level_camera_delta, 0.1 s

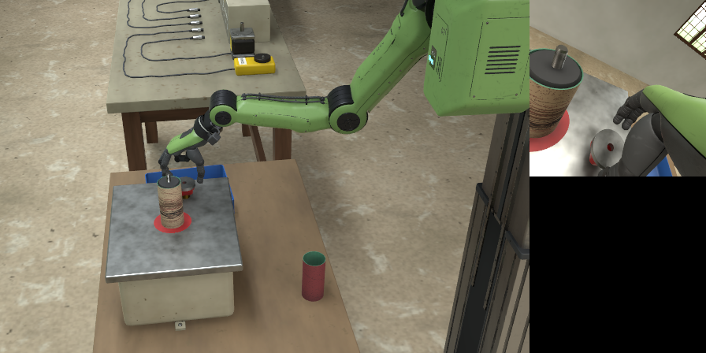R -203 920 1415, 0 100 1, -98 0 20, 65, tips 15 7 125, 24 87 125, 7 87 125, -10 40 63. Base. Camera 1170, 0 55 84, 100 0 0

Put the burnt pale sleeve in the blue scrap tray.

R500455499500503500502t500499500i500500500m500500500r500500502 B500500500
